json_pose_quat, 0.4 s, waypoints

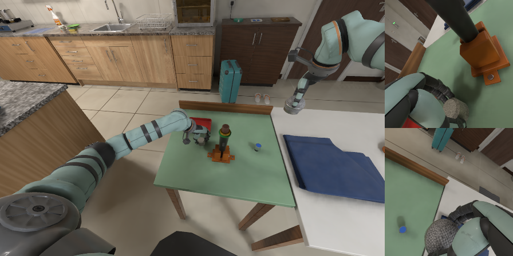R 633 -118 271, -40 9 -91, 89 -20 -41, 50, tips 14 7 105, 19 70 105, 3 70 105. L 553 188 24, 1 0 -100, -74 68 0, 35, tips 12 -16 104, 18 -63 105, 3 -64 105. Base. Camera 141 34 584, 62 30 -73, 39 -92 -5
{"right": {"position": [0.633, -0.118, 0.271], "rotation": [0.163, -0.763, -0.612, 0.130], "gripper": 0.050, "thumb": [0.014, 0.007, 0.105], "index": [0.019, 0.070, 0.105], "middle": [0.003, 0.070, 0.105]}, "left": {"position": [0.553, 0.188, 0.024], "rotation": [0.003, -0.402, 0.916, -0.001], "gripper": 0.035, "thumb": [0.012, -0.016, 0.104], "index": [0.018, -0.063, 0.105], "middle": [0.003, -0.064, 0.105]}, "base": [0.000, 0.000, 0.000]}

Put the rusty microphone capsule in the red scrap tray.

{"right": {"gripper": 0.035, "thumb": [0.015, 0.032, 0.101], "index": [0.018, 0.052, 0.102], "middle": [0.003, 0.062, 0.103]}, "left": {"position": [0.551, 0.181, 0.098], "rotation": [0.002, -0.401, 0.916, -0.001], "gripper": 0.046, "thumb": [0.013, -0.010, 0.104], "index": [0.018, -0.069, 0.105], "middle": [0.003, -0.068, 0.105]}}
